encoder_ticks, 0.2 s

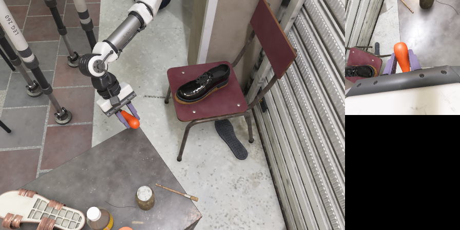R joints -41 91 98 125 126 82 -78, 723 -137 604, 53 3 -85, -15 -98 -13, 31. Torso joints 359. Camera 1094 -413 1388, -31 42 -86, 77 63 3
1586,3089,3166,3471,3482,2986,1158,31,359

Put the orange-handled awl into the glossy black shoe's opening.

1516,3094,3180,3490,3518,3001,1124,0,359
